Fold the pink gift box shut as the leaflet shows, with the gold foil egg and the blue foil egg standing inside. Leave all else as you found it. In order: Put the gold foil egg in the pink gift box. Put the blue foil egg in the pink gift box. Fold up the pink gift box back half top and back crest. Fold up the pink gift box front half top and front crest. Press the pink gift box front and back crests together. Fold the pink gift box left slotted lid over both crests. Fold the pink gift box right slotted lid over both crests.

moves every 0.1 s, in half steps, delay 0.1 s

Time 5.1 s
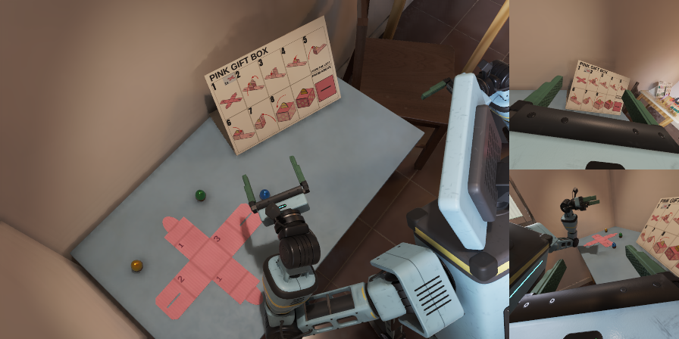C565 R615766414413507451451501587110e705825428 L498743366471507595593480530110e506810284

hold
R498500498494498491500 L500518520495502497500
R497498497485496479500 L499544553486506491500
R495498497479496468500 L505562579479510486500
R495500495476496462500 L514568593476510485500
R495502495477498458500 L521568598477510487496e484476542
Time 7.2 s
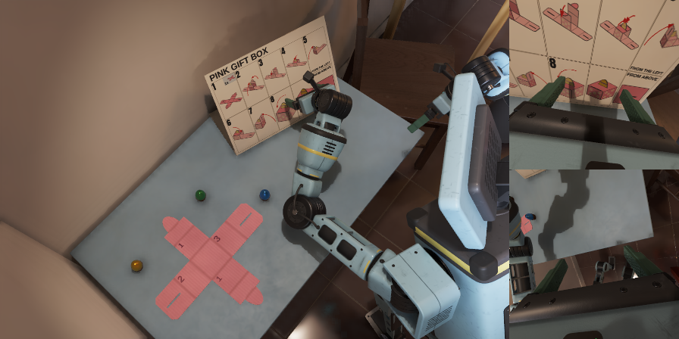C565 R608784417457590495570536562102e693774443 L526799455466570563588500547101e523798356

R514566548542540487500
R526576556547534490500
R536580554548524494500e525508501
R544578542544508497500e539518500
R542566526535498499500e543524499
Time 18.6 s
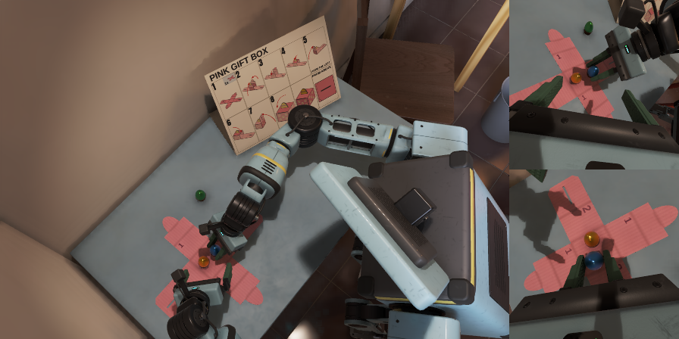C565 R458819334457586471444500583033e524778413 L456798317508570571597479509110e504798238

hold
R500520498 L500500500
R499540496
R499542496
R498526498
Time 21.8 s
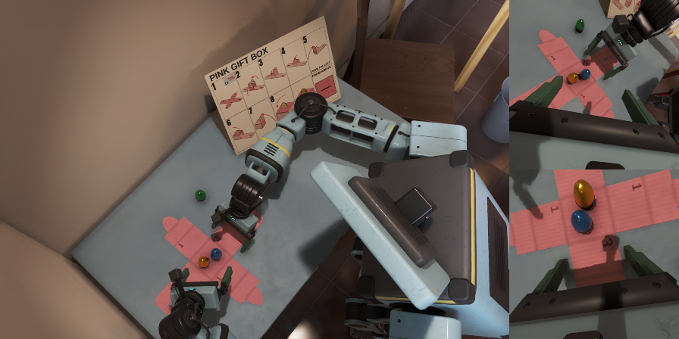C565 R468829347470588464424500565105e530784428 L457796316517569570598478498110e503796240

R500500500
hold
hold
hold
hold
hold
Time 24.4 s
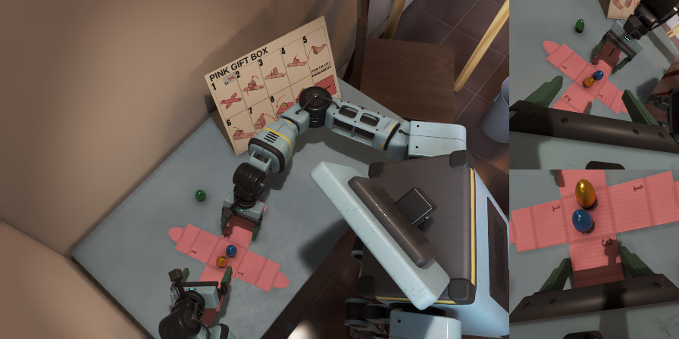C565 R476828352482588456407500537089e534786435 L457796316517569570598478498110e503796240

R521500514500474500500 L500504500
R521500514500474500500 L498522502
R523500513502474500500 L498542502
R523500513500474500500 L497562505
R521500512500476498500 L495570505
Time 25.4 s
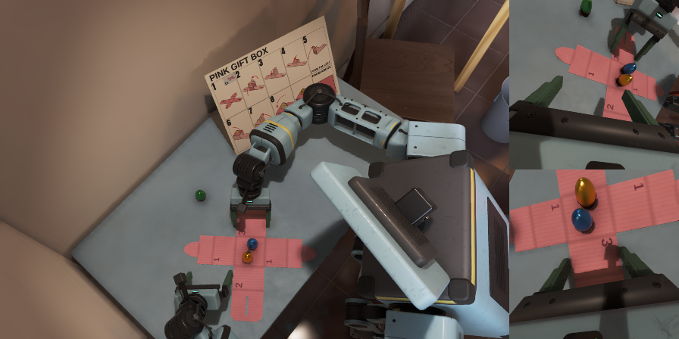C565 R485829357499588453400500503089e537789439 L456815317517569570598478498110e506805239

hold
hold
hold
R502500500503500512500 L496516511500502500500
R502496502503500524500 L492534522500504500500
R504494501502500530500 L492540528
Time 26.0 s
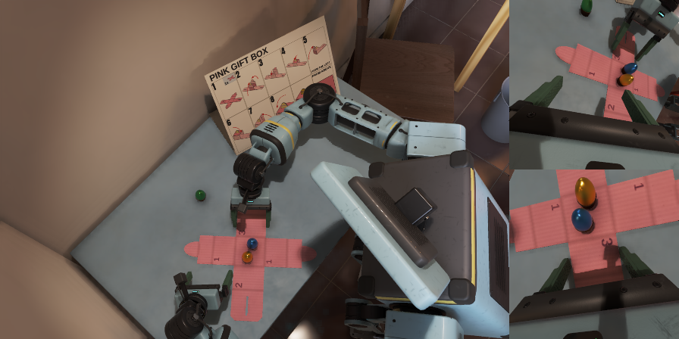C565 R485828357496588453400497503089e538788440 L456816318517569570598478498110e506806240

R504494501500500529500 L493536534500502500500
R502500502499498516500 L496524546
L500510557
L501490553500500502500
R500508500502500502500 L503472540501500506500
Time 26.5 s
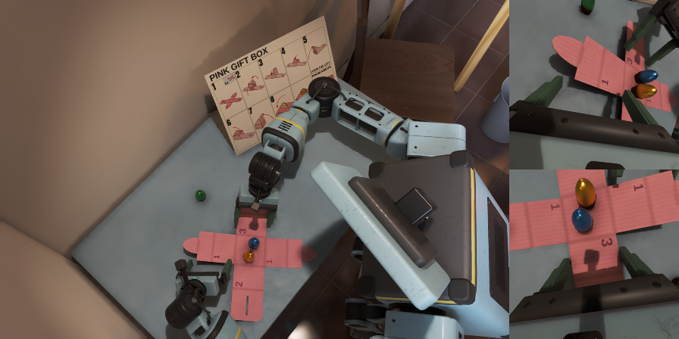C565 R485826357481586453402480503089e541788444 L455824329519569570597478496110e505808248

R500510502503500495500 L514454519501500512500
R498514502501500487500e492496490 L528442504499500516484
R498516502503500483500 L535442499501500516500
R498516500503500483500 L535450499501500514464
R498516500501498484500 L531462500501500514500
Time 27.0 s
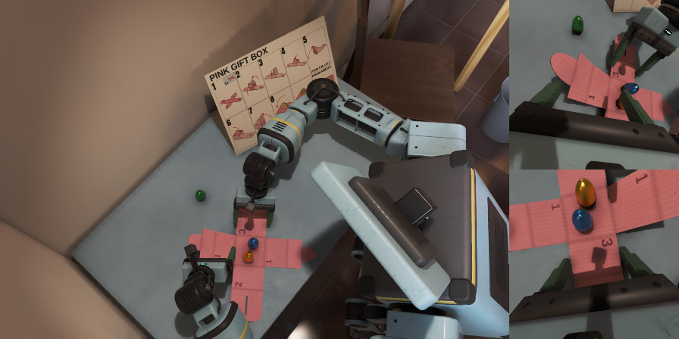C565 R485827357488588453401489503089e540787442 L460812334511570570599489496094e504805247

R498516502501500485500 L525464501501500514470
R500514502502500491500 L513464503500500510500
L502462508501500506471
L492476510501502504500
R500508500500500502500 L487494507
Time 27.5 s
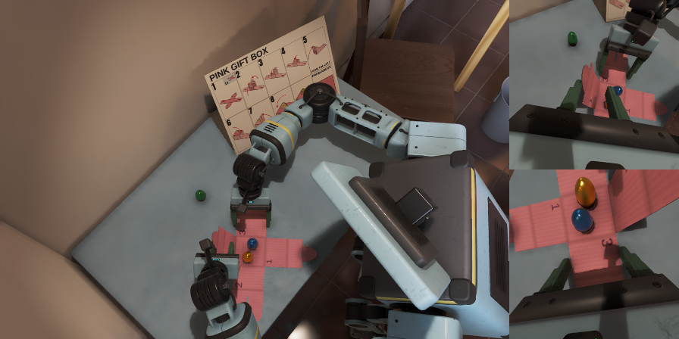C565 R485829357499588453400500503089e537788439 L465801335503571571600500496036e504802244

L491502504500500500500
hold
hold
L500502500500500500480
hold
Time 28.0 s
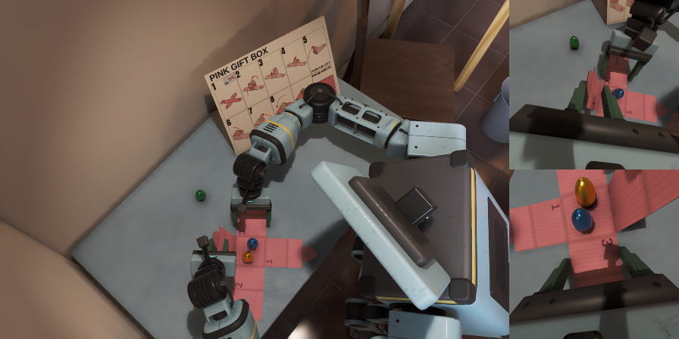C565 R485829357499588453400500503089e538788439 L463800336503571571600501496029e503801245

hold
hold
L500500500500500500491
hold
L502500500
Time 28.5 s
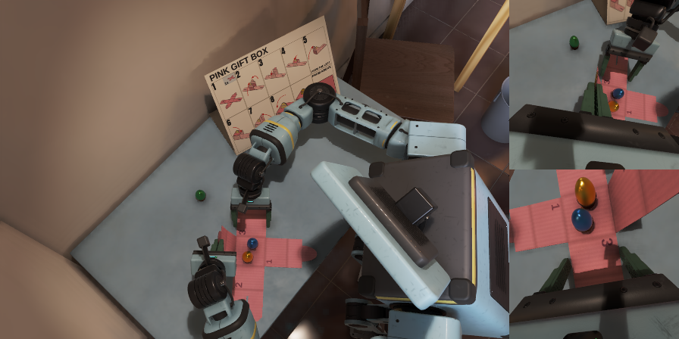C565 R485829357499588453400500503089e538788439 L463801336503571571600501496003e503801245

L522500499
L545504499
L559510498
L563516499
L559524500
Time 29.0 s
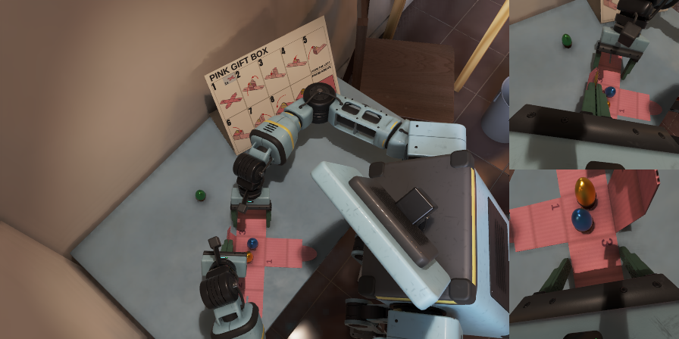C565 R485829357499588453400500503089e537788439 L471801335502571571600501496000e505803241

L553536499
L543542499
L533540499
L514526497
L495510495500500498515
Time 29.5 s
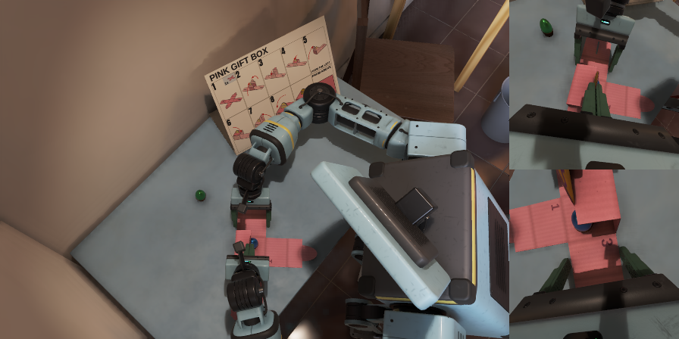C565 R485829357499588453400500503089e537788439 L484810335502571571600501496000e510810235

L481496490
L475488479498500500533
L481484461
R500508500500500502515 L488490443498500500522
L496508444492500500500
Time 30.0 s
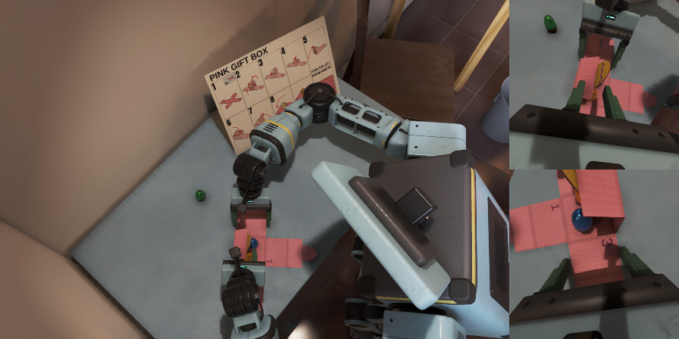C565 R485829357499588453400500503089e538788439 L481809330503571571600501495033e511809232

R504506499500500500511 L500532453484500499524
R513488501500500502500 L503554469476500501500
R523466503497498505500 L506570478469500500540
R544454503486498513500 L507568486469500500535
R569464499476498520500 L506558491474500502500
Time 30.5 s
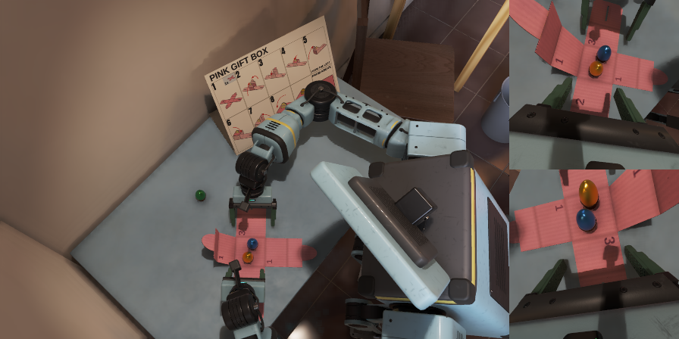C565 R487825358497588452400498502108e539787441 L481819318502582557600500495085e514808226

R584468498472498520500 L503534495
R585468498472496520500e573512564 L502510498494500501500
R573472497477496517500
R557478498481496514500 L500500500500500500500
R533488499
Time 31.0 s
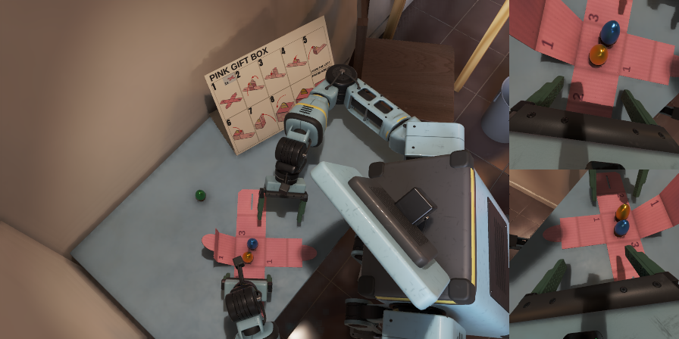C565 R508816357483573434402480503108e557790458 L482827317502588547600501495106e513808228

hold
hold
hold
L500500500500500500497
L502504498500498500500
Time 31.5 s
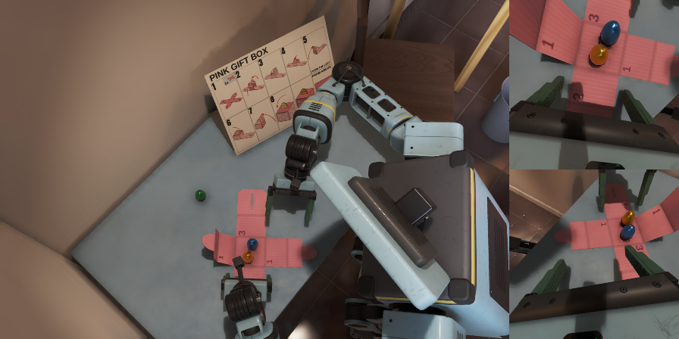C565 R512815357482569430403477502108e560791460 L482827317502588547600501495106e513808228

L502508498
L502512498500498500500
L500512498
L500512498
L500512500
